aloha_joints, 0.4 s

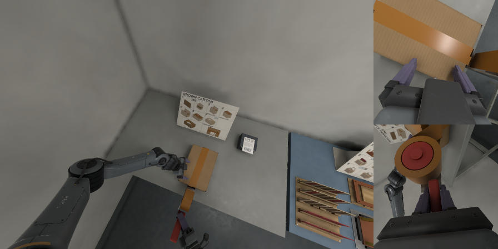R joints -43 10 -46 83 20 32 -78, 110 37 178, 83 48 -30, -42 18 -89, 26. L joints 48 22 -102 75 -34 -8 33, 358 2 121, -6 -45 -89, -99 14 0, 93. Torso joints 761. Base. Head 0 63. Camera 223 0 1034, 45 0 -89, 0 -100 0
[0.835, 0.376, -1.776, 1.312, -0.598, -0.141, 0.584, 0.99, -0.753, 0.167, -0.805, 1.445, 0.356, 0.556, -1.364, 0.28, 0.761, 0.000, 0.000, 0.000, -0.001, 1.101]

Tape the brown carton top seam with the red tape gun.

[0.825, 0.365, -1.781, 1.291, -0.590, -0.138, 0.577, 1.00, -0.724, 0.147, -0.795, 1.381, 0.364, 0.607, -1.368, 0.11, 0.760, 0.000, 0.000, 0.000, -0.001, 1.101]
